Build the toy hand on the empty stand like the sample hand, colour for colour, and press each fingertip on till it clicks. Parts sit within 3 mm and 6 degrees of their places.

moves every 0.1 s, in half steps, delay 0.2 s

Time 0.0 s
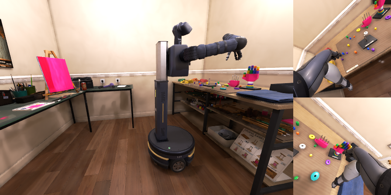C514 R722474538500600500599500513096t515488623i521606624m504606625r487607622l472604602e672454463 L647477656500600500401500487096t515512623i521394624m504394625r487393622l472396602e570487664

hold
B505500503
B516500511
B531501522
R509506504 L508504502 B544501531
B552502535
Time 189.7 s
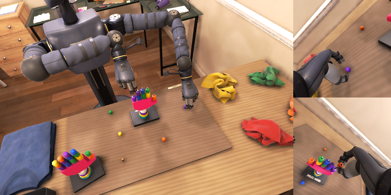C551 R470641376501600495529495404012t515533624i524559625m506559625r490544556l478542551e391593364 L537692389501600495480505598046t515484624i524422625m506422625r490460566l479461560e527621492

L500500500
hold
R498500501
hold
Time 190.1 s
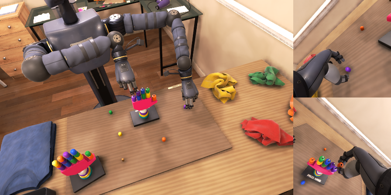C551 R470642376501600495529495404012t515533624i524559625m506559625r490544556l478542551e391593364 L537692389501600495480505598046t515484624i524422625m506422625r490460566l479461560e527621492

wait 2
R496504501
R494510502
R496512499
R498510501
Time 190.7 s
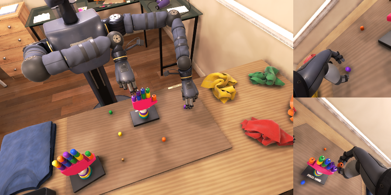C551 R470643377501600495528495404012t515533624i524559625m506559625r490544556l478542551e391593364 L537692389501600495480505598046t515484624i524422625m506422625r490460566l479461560e527621492

R498510501
R500512500
R500518500
R498522501
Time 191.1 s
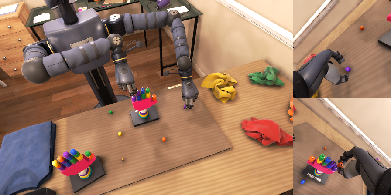C551 R469645377501600495529495404012t515533624i524559625m506559625r490544556l478542551e391595363 L537692389501600495480505598046t515484624i524422625m506422625r490460566l479461560e527621492

R497524499
R497524499
R500514500
hold
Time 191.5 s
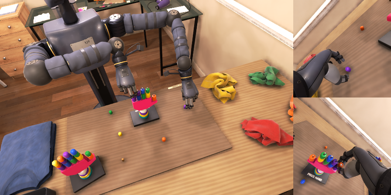C551 R469650376501600495528495404012t515533624i524559625m506559625r490544556l478542551e391598362 L537692389501600495480505598046t515484624i524422625m506422625r490460566l479461560e527621492

hold
R498500501
Rt501511496i499494498m500495498 L497502499t500496500i500504500m500504500
Rt500504499i500498500m500498500 L497518499t500488500i500512500m500512500
R500498500t500499500i500501500m500501500 L499532498m500512500
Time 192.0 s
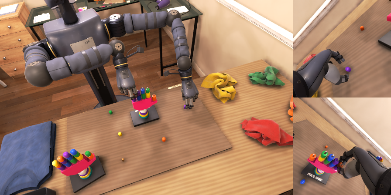C551 R469651376501600495529495404012t515533624i524559625m506559625r490544556l478542551e391598362 L537692389501600495480505598046t515484624i524422625m506422625r490460566l479461560e527621492

Rt500498500i500502500m500502500 L499532498t500490500i500512500m500513500
R500494500t500497500i500503499m500503499 L500524500t500491500i500511500m500511500
R497474499t500496500i500504500m500504500e494482502 Lt500491500i500505500m500506500
R492452494t500489500i500512500m500512500r500498504l501498504e485470501 L498502501t500497500i500505500m500504500
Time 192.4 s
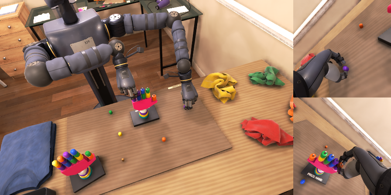C551 R469651376501600495529495404016t514530624i524561626m506561625r490544556l478542551e391598362 L536698389501600495480505598020t515472624i524436625m506437626r490460566l479461560e527623490

R474448479499496498500t500487500i500515500m500515500r500499503l500499503e464472487 Lt500500499i499502499m500502498
R452458460500494500500m500512500r500498507l501498506e438478473 Lt501495497i499505498m500505497r500500498l500500498
R435486442500492500500r500499504 Lt501488496i499506498m500507497r500500497
R426516435500492500500t501498500r500500504l500499502 L499492498t502486496l501500497
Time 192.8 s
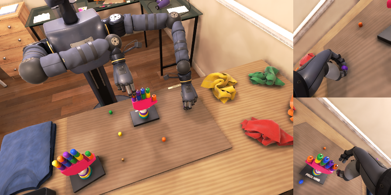C551 R465642373502600495530495405040t514519624i524574625m506574625r490542559l478541554e383592360 L537699389501600495480505598013t515469624i524441625m506441625r490460566l479461560e527623490

R427542436500492500500r500500502l500500502 L497472499r500500497e500488506
R433560443500492500500r500500502 L494452500i498507498r500500497l501499498e500478513
R439568447500490500500r500500502 L485428501m499507497l500500498
R443568452500490500500r500500502l501500502 L473410497r500500497l500500498
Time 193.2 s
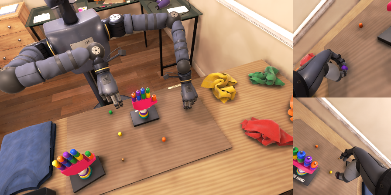C551 R450647359502600495536495407047t515516624i524578625m506577625r490541563l478539557e363598351 L536695389501600495480505598011t515467624i524441625m507442625r490460562l479461556e527621491

R453556461r500499501 L462406494
R465540472500498500500r500499501 L454408491r500499497l500499498
R482520485 L452408491
Re494496500 L451410492
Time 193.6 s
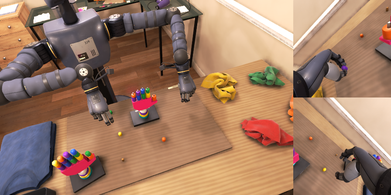C551 R438660349503600495541495409047t515516624i524578625m506577625r490541566l479539560e349606347 L529675388501600495480505598011t515468624i523441625m506442625r490460559l479460554e527616494

L449412492t501488496r499499498l500499498
L446414491e499468479
L442416491
L439416489r500498499
